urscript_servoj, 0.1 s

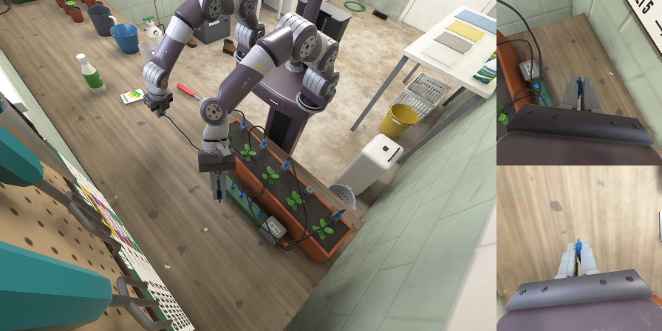R joints -4 31 36 65 -21 51 -75, 529 -218 998, 1 -28 -96, -100 -4 0, 12. L joints -4 34 14 74 -50 47 -88, 623 271 1127, 38 53 -76, 82 -57 0, 12. Torso joints 775. Base. Camera 794 479 1700, -44 -32 -84, -71 69 10
servoj([-0.0695, 0.5333, 0.6255, 1.1369, -0.3649, 0.8883, -1.3087]) # right
rq_move(221) # right
servoj([-0.0766, 0.5889, 0.2474, 1.2920, -0.8786, 0.8146, -1.5426]) # left
rq_move(221) # left
set_torso([0.775])
set_base([0.000, 0.000, 0.0000])

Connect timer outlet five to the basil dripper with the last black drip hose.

servoj([-0.0764, 0.5454, 0.5809, 1.1180, -0.1489, 0.9206, -1.3773]) # right
rq_move(255) # right
servoj([-0.0387, 0.5008, 0.2457, 1.3720, -0.7998, 0.8393, -1.5902]) # left
rq_move(254) # left
